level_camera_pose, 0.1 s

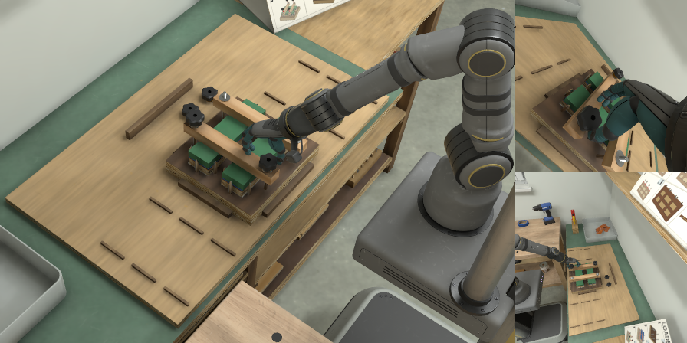R 82 1183 1002, 0 100 0, -84 0 54, 51, tips 3 7 103, 18 70 105, 4 71 105. Base. Camera 1326, 5 78 63, 100 -6 0
R520796500500600500416500554051t500500500i500500500m500500500 B500500500

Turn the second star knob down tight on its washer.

R515796496500600500412500548058t507493501
